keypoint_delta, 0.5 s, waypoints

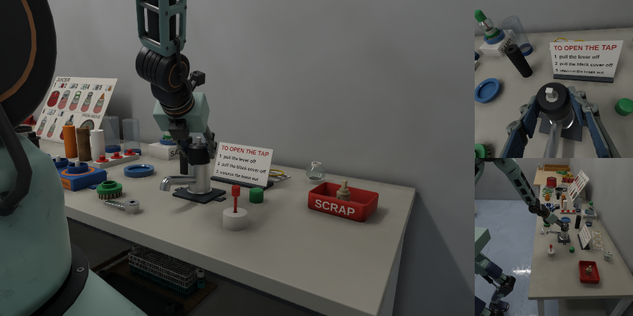R -91 182 788, 12 67 73, 99 0 -16, 52. Camera 299, 0 25 97, 100 -1 0

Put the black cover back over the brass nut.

R501498501479502501521502495
